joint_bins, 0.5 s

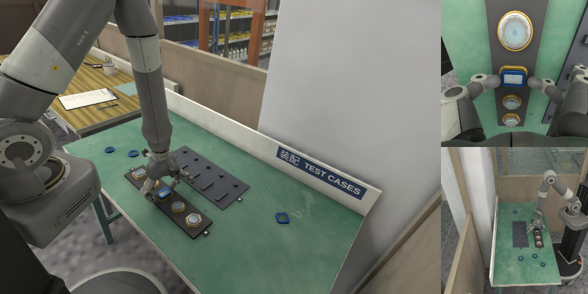R joints 24 37 -3 140 36 4 -40, 350 -143 24, 0 0 -100, 91 -40 0, 51, tips 0 -39 159, 30 113 166, 0 35 162, -30 113 166. Torso joints 828. Base. Camera -180 -493 685, 78 22 -58, 31 -95 6

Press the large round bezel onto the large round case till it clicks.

93 115 102 126 123 153 138 86 128 128 128 128 132 125 128 128 128 128 133 124 128 128 128 128
